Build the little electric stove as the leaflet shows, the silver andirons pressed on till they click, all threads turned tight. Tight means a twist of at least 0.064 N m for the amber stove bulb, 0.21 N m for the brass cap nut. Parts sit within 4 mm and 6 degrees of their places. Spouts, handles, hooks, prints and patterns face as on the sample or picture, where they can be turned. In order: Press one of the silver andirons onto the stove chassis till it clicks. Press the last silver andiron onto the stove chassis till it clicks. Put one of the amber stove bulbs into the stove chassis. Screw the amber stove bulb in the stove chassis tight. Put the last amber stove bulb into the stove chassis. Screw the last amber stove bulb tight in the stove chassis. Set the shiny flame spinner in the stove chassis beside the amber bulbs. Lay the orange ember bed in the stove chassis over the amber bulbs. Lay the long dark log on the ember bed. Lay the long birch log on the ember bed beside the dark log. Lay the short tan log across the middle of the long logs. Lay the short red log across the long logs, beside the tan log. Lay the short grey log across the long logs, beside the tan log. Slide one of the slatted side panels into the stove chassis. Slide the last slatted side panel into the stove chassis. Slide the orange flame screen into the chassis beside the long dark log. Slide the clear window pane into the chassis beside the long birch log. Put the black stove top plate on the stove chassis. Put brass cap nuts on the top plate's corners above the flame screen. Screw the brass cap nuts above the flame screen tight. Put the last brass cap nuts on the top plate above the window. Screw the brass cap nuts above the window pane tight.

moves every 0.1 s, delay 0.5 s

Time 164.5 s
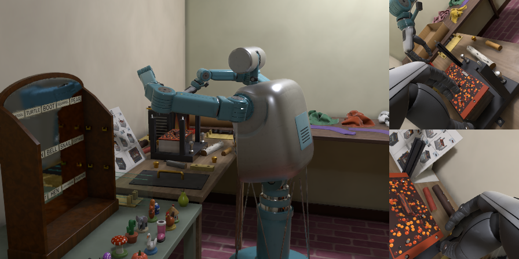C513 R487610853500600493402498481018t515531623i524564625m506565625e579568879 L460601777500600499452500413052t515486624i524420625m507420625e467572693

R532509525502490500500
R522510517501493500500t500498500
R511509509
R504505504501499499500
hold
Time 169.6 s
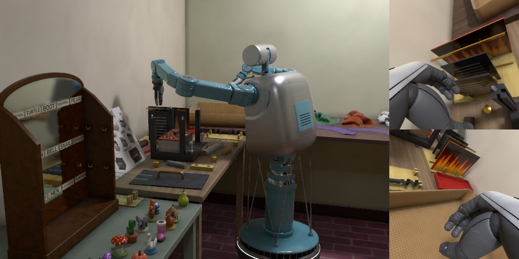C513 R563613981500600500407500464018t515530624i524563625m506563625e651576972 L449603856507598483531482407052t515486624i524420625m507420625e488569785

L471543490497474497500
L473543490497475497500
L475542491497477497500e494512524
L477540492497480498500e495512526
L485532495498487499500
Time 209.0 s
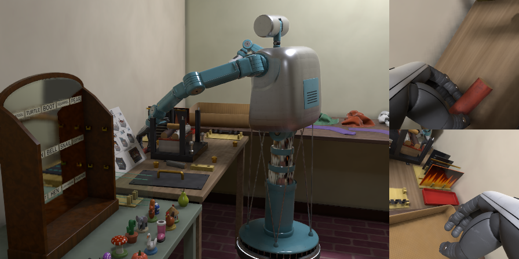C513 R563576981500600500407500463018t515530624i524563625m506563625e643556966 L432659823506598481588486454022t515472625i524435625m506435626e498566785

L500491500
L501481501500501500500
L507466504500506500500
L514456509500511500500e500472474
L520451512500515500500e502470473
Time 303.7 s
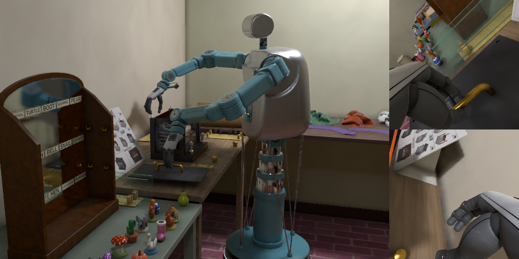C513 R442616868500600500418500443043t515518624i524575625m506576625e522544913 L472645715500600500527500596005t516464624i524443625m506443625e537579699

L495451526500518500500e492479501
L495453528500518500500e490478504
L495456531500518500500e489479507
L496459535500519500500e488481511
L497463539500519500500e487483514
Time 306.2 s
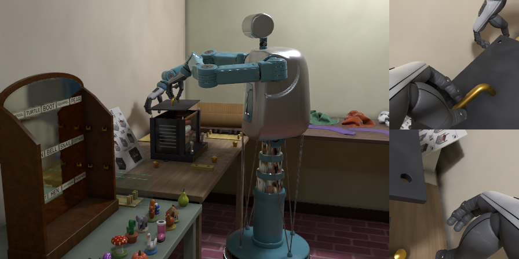C513 R442616868500600500418500443043t515518624i524575625m506576625e522545913 L474589819500600499597499475005t515464624i524444625m506443625e514553742

hold
hold
hold
hold
L500499500
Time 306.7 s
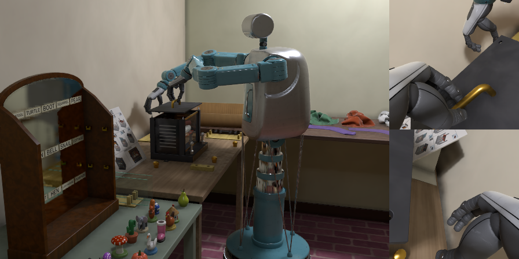C513 R442616868500600500418500443043t515518624i524575625m506576625e522545913 L475592822500600500596500471005t515464624i524444625m506443625e514555744

hold
hold
L501498500
Lt501481493i498511496
hold
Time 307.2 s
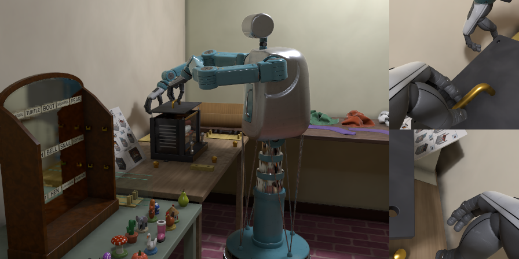C513 R442616868500600500418500443043t515518624i524575625m506576625e522545913 L475592822500600500596500471005t515464624i523444625m506443625e514555743

L500500500
L501502500499501500500
L501504500499501501500
L501505500
hold
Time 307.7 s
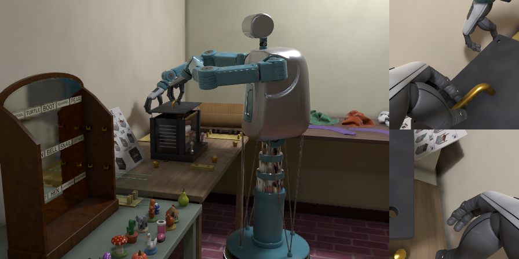C513 R442616868500600500418500443043t515518624i524575625m506576625e522545913 L475593822500600500596500471005t515464624i523444625m506443625e514555743

L501501500
hold
hold
hold
L500500500
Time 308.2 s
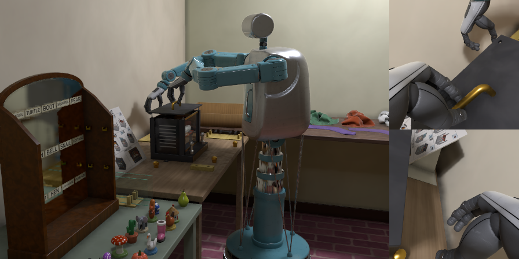C513 R442616868500600500418500443043t515518624i524575625m506576625e522545913 L475595822499600499596501471005t515464624i523444625m506443625e514556743

L500502500500499500500
L500503500
L500502500
L500502500
L500503500
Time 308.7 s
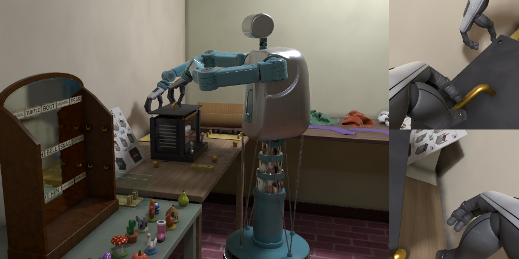C513 R442616868500600500418500443043t515518624i524575625m506576625e522545913 L475596822499600499596501471005t515464624i523444625m506443625e514556743

hold
hold
hold
L500500500
L500503500
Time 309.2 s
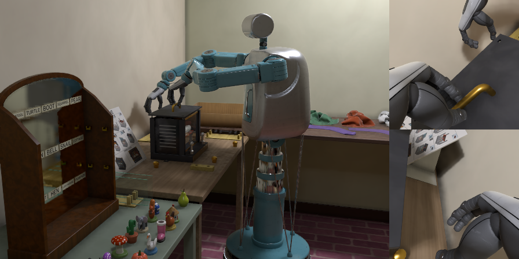C513 R442616868500600500418500443043t515518624i524575625m506576625e522545913 L475597822499600499596501471005t515464624i523444625m506443625e514558744

L500505500
L501505500
L501502499500500501500
hold
L500499500
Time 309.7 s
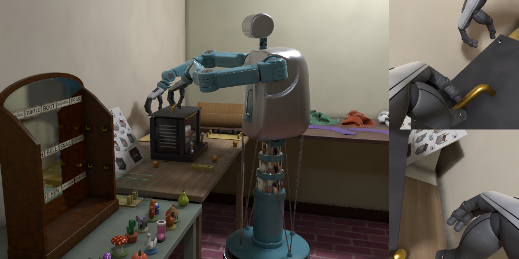C513 R442616868500600500418500443043t515518624i524575625m506576625e522545913 L475598822499600499596501471005t515464624i523444625m506443625e514558744

hold
hold
L500500500t501490497i499505498m500505498
Lt501500500i500501500m500501500
Lt500501500i500499500m500499500
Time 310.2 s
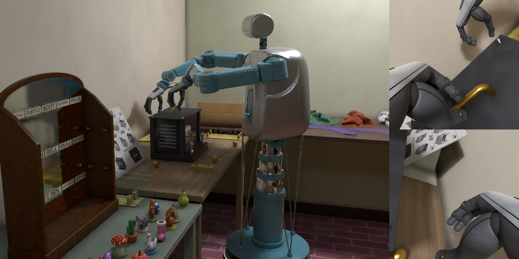C513 R442616868500600500418500443043t515518624i524575625m506576625e522545913 L475601822498600499596502472005t515464624i523444625m506443625e515560743

Lt500501500i500498500m500498500
Lt500501500i500498500m500498500
Lt500502500i500497500m500497500
Lt500507500i500493500m500493500
hold
Lt500504500
Li501498500m500498500
R501501499501498500500 L500496500t500504500i501495500m500495500
R502504498501496499500 L500488500
R503514496502494497500 L506480496500500499500
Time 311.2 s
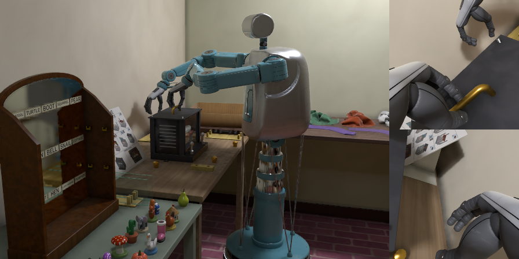C513 R442616868500600500418500443043t515518624i524575625m506576625e522545913 L475601822498600499596502471015t515469624i523439625m506438625e515560743

R505530494503490495500 L515476488500500498500e498486487
R506542493505486494500 L525482478499500497500t501505500i500495500m500496500
R507548494507481494500 L533494470499500496500t501506500i500494500m500494500
R508548495508480494500 L537504465499500495500m500495500
R509546495507482494500 L538507462498500494500t500503500
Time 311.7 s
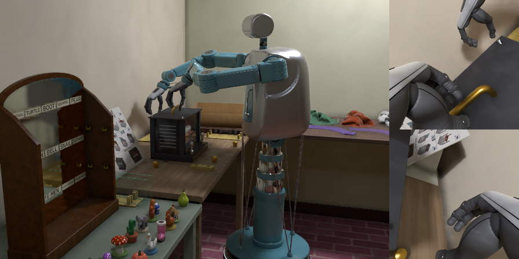C513 R442617868500600501420501440043t515518624i524575625m506576625e522545913 L475599822498600499596502471029t515475624i524431625m506431625e514559743

R507538496505488496500 L536510462498500493500
R503529499503494499500e495515483 L534516463498499493500e510509467
R500517500 L531525467498499494500e512513469
R500507500 L528535473498500495500e513519473
L524542478499500496500e515524477
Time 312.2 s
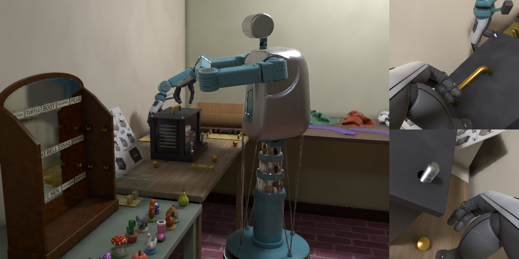C513 R446637866509599512439515422043t515518624i524575625m506576625e515557903 L489593810503600498596497471041t515481624i524425625m506425625e515556731

L522545481499500497500e516525480
L520547483499500497500e517525483
L519548485e518524485
L518547487499500498500
L518546487499500498500
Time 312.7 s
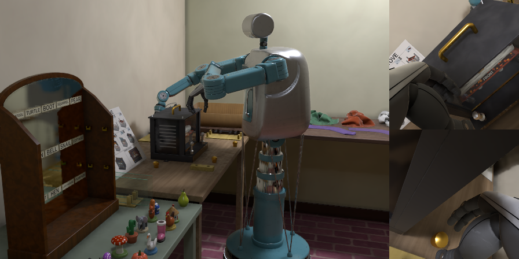C513 R448650865511598518449521417043t515518624i524575625m506576625e513565896 L506603793513599496595487472043t515482624i524424625m506424625e521563715

L516545488500500498500
L514544489500500498500
L511539492e514514494
L507530495
L502518498
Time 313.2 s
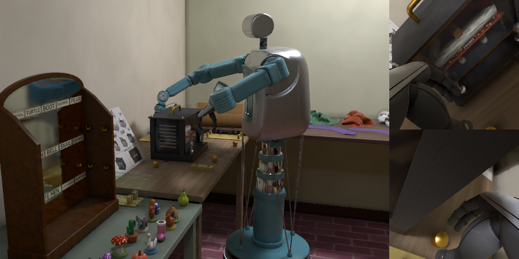C513 R448650865510598518449521417043t515518624i524575625m506576625e513565896 L517627784517598494594482472043t515482624i524424625m506424625e530576706

L500508500
hold
hold
hold
R499507500500500499500t500502500 L500507500t500499500m500501500
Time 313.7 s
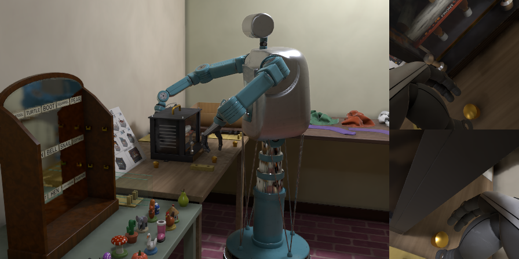C513 R448650865510598518449521417043t515518624i524575625m506576625e513565896 L523648780520598494594479472043t515482624i524424625m506424625e538585702

R498515500t501506500i500498500m500498500 L500514500t500495500i499502500m500503500
R499519500t500503500 L500518499t500498500i500502500
R500517500t500502500i500499500m500499500 L500517500t500498500m500501500
R500510500t500505499i500497499m500497499 L500511500t500495499i500503499m500503499
Rt500499500i500499500m500499500 Lt499500500i500501500m500501500
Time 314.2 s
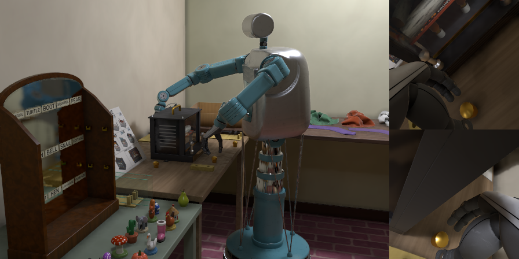C513 R448650865510598518449521417043t515518624i524575625m506576625e513565896 L523650780520598494594480472043t515482624i524424625m506424625e539586703

Rt500503500i500498500m500498500 Lt500497500i500502500m500503500
Rt500500501i500500501 Lt500500501
Rt500503500i500496500m500496500 Lt500497500i500504500m500505500
Rt500504500i500496500m500496500 Lt500496500i500504500m500505500
Rt500504500i500495500m500496500 Lt500496500i500504500m500505500
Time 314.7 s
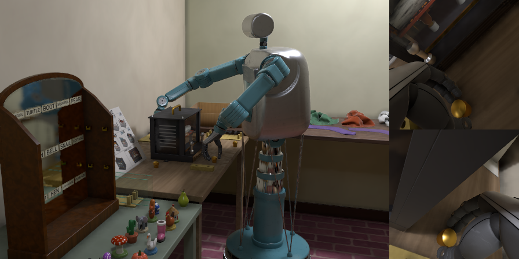C513 R447657865511598518449521417034t515524624i524573625m506573625e513571891 L523657779520598494594480472035t515477624i524427625m506428625e541589703

Rt500504500i500495500m500496500 Lt500496500i500504500m500505500
Rt500504500i500495500m500496500 Lt500496500i500504500m500505500
Rt500499500i499500500m500496500 Lt500501500i500504500m501500500
Ri500501500m500496500 Li500505500m500499500
Rt500504499i500497499m500500499 Lt500496499i499500500m500503499
Rt500510498i500495499m500499499 Lt501490498i499501499m500505498
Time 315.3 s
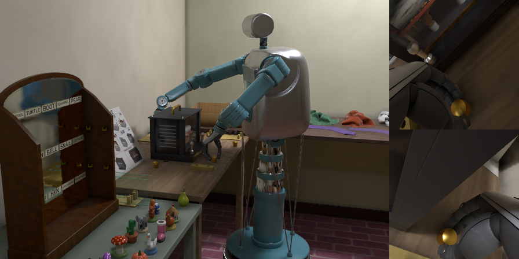C513 R447657865511598518449521417027t515527624i524568625m506568625e513571891 L523657779520598494594480472026t515474624i524432625m506434625e541589703

Rt500509498m500500499
Rm500498499 Li500502499m500504499
Rt501507498m500497499 Li500503499
Ri499495499
Rt502507499 Lt500492498m499505498
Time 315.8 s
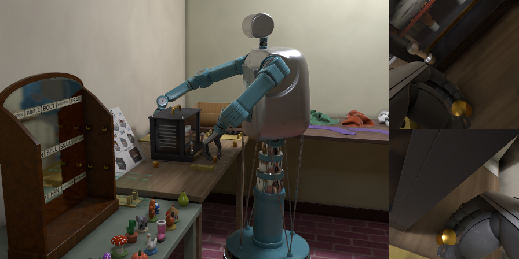C513 R447657865511598518449521417025t515526625i524567625m506564625e512571891 L523657779520598494594480472024t515475625i524436626m506435626e541589703

hold
R500497500 L500495500t500491498
R500490500 L500486500
R500478499t501508498 L498472499500499500500i499504499e491487496
R500466498 L495458498500498500500e488480495
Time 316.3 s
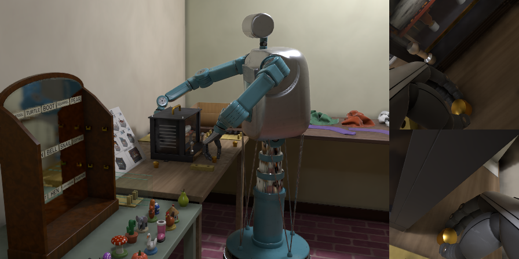C513 R447657865511598518449521417022t514529624i524566625m506565625e513571891 L523657779520598494594480472022t516473624i524435625m507436626e541589703

R498461493500499500500t501509497i499494498m500497499 L492448496500496499500t500490498m500506498e487476495
R496461484500497500500t501510497 L490445494500495499500e488475495
R494463478500495500500i499493498m500496499 L488445493500494500500e487474496
R491464477500492500500 L486445493500493500500e487472498
R491473481500492500500 L486445493499493500500
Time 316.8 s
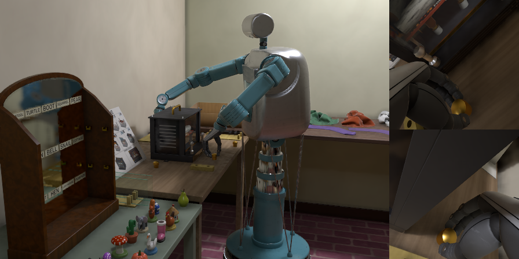C513 R447653865511598518449521417022t515528624i524566626m506565625e513568894 L523652779520598494594480473022t516472624i524435625m506436625e539586702

R494489488500495499500 L485445494499492500500
R497500494 L485445495500491500500
R499502498500499500500 L484445497500489499500e486461506
L482447501500485499500e484447509
R500500500 L480449507500480500500e484438516
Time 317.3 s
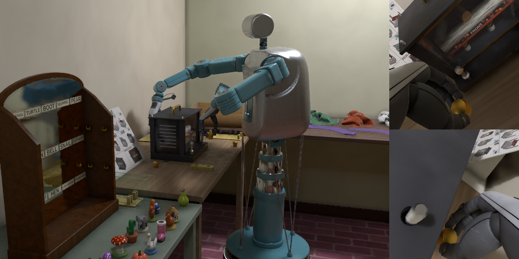C513 R445633857509598519455521413021t515529624i524566625m506565625e510556895 L518624776520598497596480482021t515472624i524435625m506436626e533573700

L479457510500476500500e487440522
L478468509499472500500e491447524
L478486502499471500500e497457518
L480507490500472501500e501476508
L485521485500477501500e501496499
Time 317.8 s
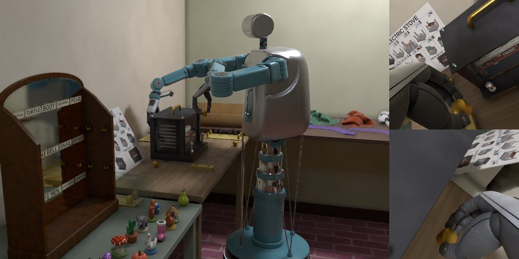C513 R443631853509598519459521411021t515529624i524566625m506565625e509556891 L509595774521598500598479501021t515472624i524435625m506436626e526554702

L491525488500486500500
L496518495
L499510499500499500500
Rt502509498
Lt499490497
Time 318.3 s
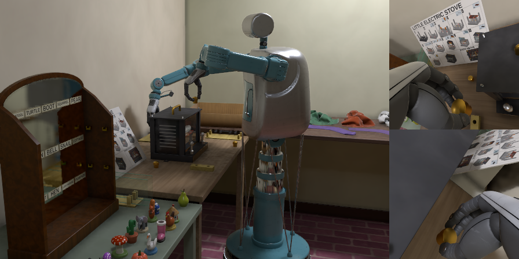C513 R443631854509598519459521411021t515529624i524566625m506565625e509556891 L498583776518598509586479546021t515472624i524435625m506436626e522530711

hold
B500500499
B501503491
B502507476
B503513459
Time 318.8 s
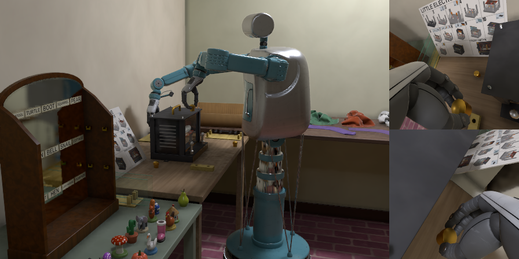C513 R443631853509598519459521411021t515529624i524566625m506565625e509556891 L496591773517598512580479557021t515472624i524435625m506436626e522533710

B504517446
B505520437
B506521433
B506520434
B505518439
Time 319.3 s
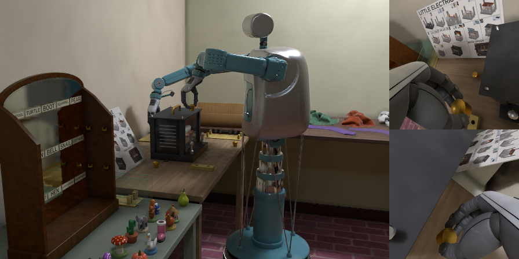C513 R445631857509598519457521412021t515529624i524566625m506565625e511556892 L495591775517598511582479554021t515472624i524435625m506436626e519533711

B504515449
B503511464
B502506481
hold
hold
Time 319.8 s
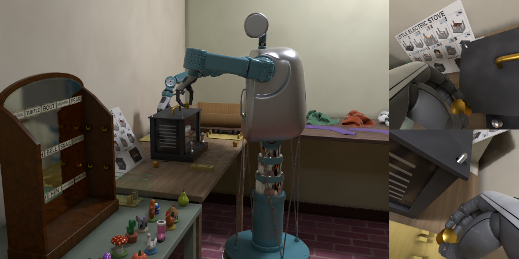C513 R459631881513598516438521425021t515529624i524566625m506565625e532556900 L489591789520598507592479534021t515472624i524435625m506436626e497533722

hold
hold
R500500500
hold
hold
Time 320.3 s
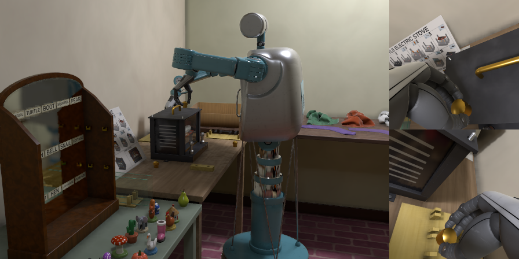C513 R467631891515598514429521433021t515529624i524566625m506565625e542556902 L486591797520598504595479523021t515472624i524435625m506436626e487533729

R500490500500499500500 L497496499500496500500
R499480498500497500500 L492493498500491500500t500491498m500507497
R498469493500490500500 L486495496500484500500e501494503
R497464487499481500500 L480500494500477500500e502489505
R495462482499474500500 L477503493500473501500e502491507
R495464479499472500500 L476505493500471501500e500499507
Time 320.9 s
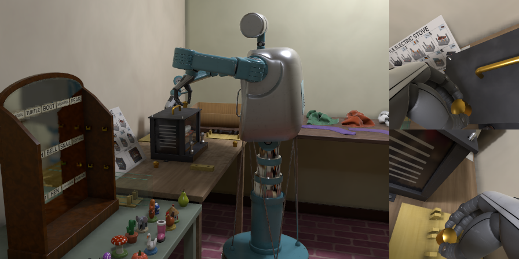C513 R467631891515598515429521432021t515529624i524566625m506565625e542556902 L487591797520598505595479523021t515472624i524435625m506436626e487533729

R495461475499471500500 L478506493500471501500e501495511
R496460473500470500500 L479507494499471500500e501495511
R497458470500470501500 L480503495500472501500e501496511
R500465466499471500500 L483505495500472500500e501497512
R502476463499471499500 L482504496500471501500e501498515
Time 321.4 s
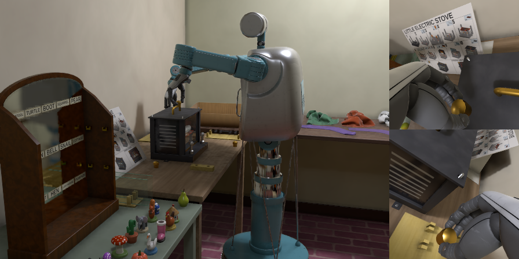C513 R466614886510598518452520415021t516529624i524566625m506565625e540550900 L477590795517598512580480556021t515472624i524435625m506436625e488530731

R504490464499473499500 L481503498499471501500e502497517
R503505476500483500500 L480502500499472500500e502499519
R502515489500493500500 L478499501500472500500e502500522
R501514498 L476499503500471500500
L473498505500471501500
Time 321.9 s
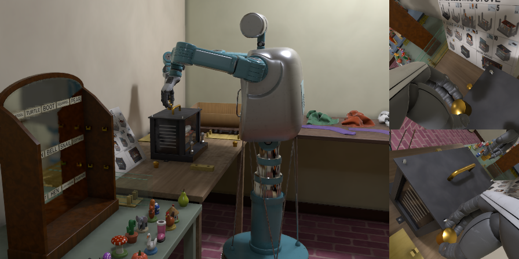C513 R464595870499598519502519402021t516529624i524566625m506565625e531542888 L467593792509598518542480589021t515472624i524435625m506436625e488528736

R500501500 L473501505499472501500
L475503504499475501500
L483509503500482501500
L490513501500491501500
L496510500500497501500
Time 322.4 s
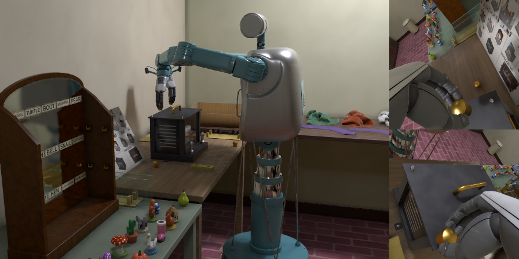C513 R465598862496598518523519405021t516529624i524566625m506565625e527543882 L455593792499598519492481598021t515472624i524435625m506436625e489529746

hold
hold
L500499500500500500500
hold
hold
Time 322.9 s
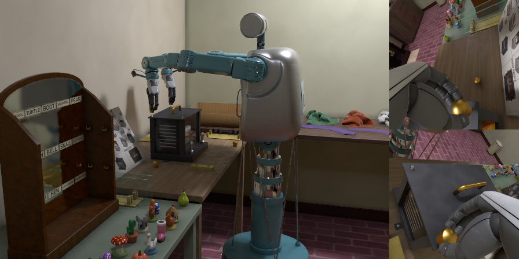C513 R465598862496598518523519404021t516529624i524566625m506565625e527543882 L446597794493598517461482590021t515472624i524435625m506436625e491538761

R500501499498500501500 L500501500500500499500
R500503499497500502500 L500503500499500498500
R500505499 L500505500
R500506500 L500507500
R500507499 L500507499
R500507500 L500507499
R500505500 L500506500
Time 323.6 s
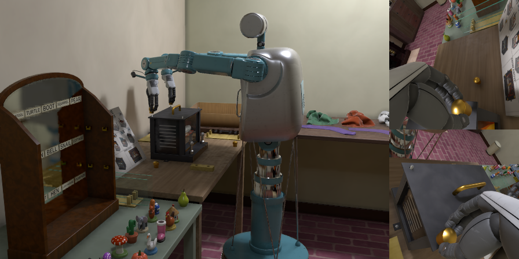C513 R465598861495598517523517404021t516529624i524566625m506565625e528543882 L445598794493598517461482590021t515472624i524435625m506436625e492539761

hold
Lt502489498
hold
hold
L500501500
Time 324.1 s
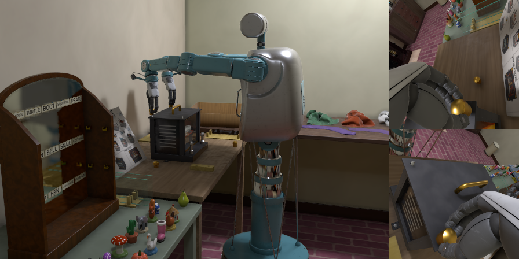C513 R465601861494599515522516404021t515528624i524565625m506564625e528545883 L446600794494599516461483590021t514472624i523436625m506437624e492541763

L500498500
L499496500
L499494500
hold
L500498500
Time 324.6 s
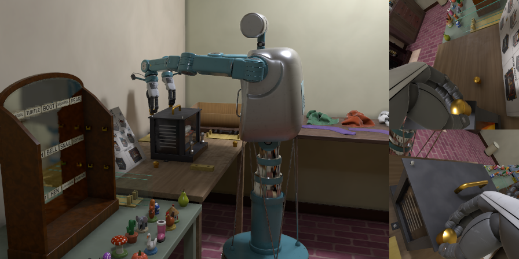C513 R465601861494599515522516404021t515528624i524565625m506564625e528546883 L446600794494599516461483590021t515473625i523436625m506438624e492541763

hold
hold
L500500500499500499500
L500500501498500498500
L501501501497500498500
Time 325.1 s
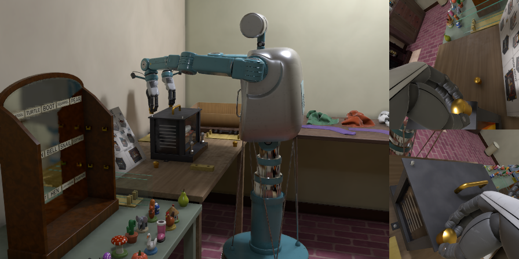C513 R465601861494599515522516404021t515528624i524565625m506564625e528545883 L446599794494599516461483590021t515472625i524435625m506437625e492540763

hold
L500504500
L500506500t499490497
L500507501
L500506500
L500504500
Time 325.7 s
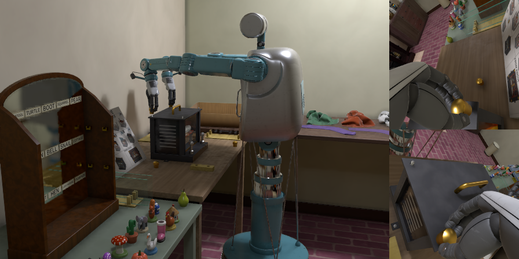C513 R465601861494599515522516404021t515528624i524565625m506564625e528545883 L446599794496599513460486591021t515472625i524435625m506437625e494542767

hold
L500501501
hold
hold
R500501500500510500500t502512497i498493498 L500501500500510500500t501488497i500505499e494500489
